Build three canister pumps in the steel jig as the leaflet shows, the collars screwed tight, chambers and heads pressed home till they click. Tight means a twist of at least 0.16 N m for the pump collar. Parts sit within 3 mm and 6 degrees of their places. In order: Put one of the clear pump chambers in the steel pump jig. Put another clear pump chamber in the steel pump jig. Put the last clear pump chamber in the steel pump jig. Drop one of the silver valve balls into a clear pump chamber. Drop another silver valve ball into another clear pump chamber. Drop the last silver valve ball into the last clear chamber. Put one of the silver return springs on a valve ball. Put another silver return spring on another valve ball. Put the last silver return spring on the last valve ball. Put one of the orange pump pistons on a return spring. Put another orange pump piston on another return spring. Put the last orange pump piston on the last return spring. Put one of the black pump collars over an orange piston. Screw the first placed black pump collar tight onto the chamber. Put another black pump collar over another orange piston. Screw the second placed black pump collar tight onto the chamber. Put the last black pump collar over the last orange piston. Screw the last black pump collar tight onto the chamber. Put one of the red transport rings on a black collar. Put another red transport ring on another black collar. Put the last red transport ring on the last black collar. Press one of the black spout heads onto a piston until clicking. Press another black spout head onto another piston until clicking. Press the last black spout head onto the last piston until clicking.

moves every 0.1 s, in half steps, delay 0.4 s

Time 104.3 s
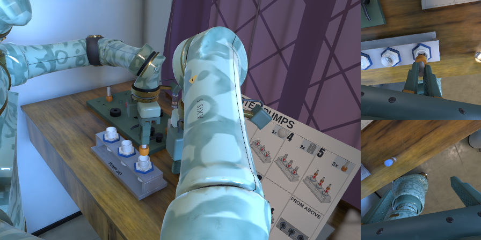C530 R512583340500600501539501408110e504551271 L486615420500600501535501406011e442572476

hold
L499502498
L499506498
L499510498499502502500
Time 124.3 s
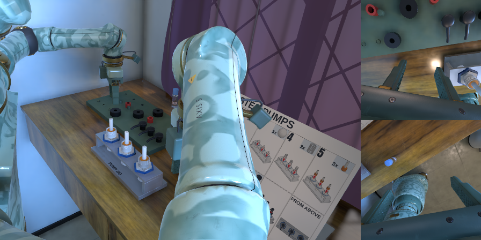C530 R512583341500600501539501408110e504551271 L451622494500600499534499406054e379575495

L500522500
L501508498
hold
hold
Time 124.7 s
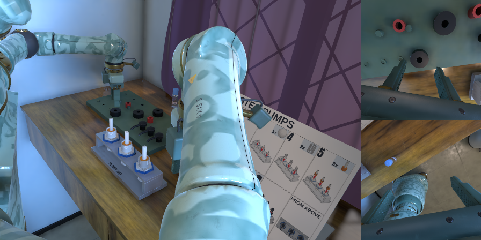C530 R512583341500600501539501408110e504551271 L449635512500600499534499406054e379578495

L498508499
L498516499
L498530499
L500536500
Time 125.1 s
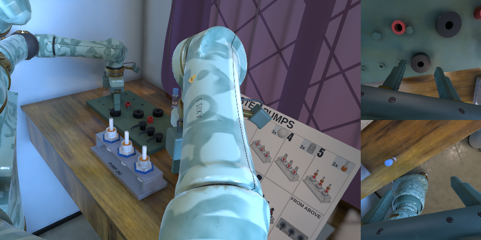C530 R512583341500600501539501408110e504551271 L449638512500600500534500406054e379579495

L500530500
L498518499
hold
hold
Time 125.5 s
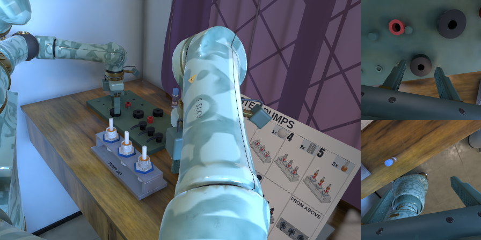C530 R512583341500600501539501408110e504551271 L448643512500600500534500406054e379579495

hold
L500500500500500500460
L500500500500500500460
L500500500500500500460
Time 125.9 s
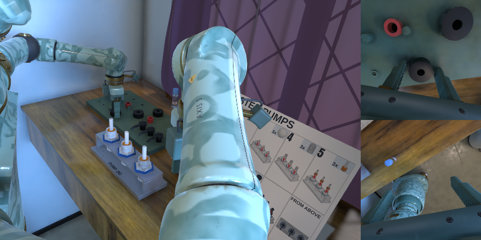C530 R512583341500600501539501408110e504551271 L448646512500600500534500406054e379581494

L498498499500500500490
L499498498500500500490
L501498498500500500490
L500500500
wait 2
